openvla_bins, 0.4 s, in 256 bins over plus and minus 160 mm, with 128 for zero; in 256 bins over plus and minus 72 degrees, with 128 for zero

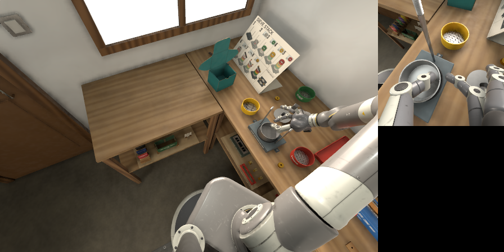R 480 -17 914, -48 4 88, 67 -64 39, 21, tips 0 -24 175, 30 108 170, 0 20 178, -30 106 170. Base. Camera 875, 0 -48 -88

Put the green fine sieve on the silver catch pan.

151 109 127 121 145 143 47 128 129 128 128 135 122 128 128 128 128 136 122 128 128 128
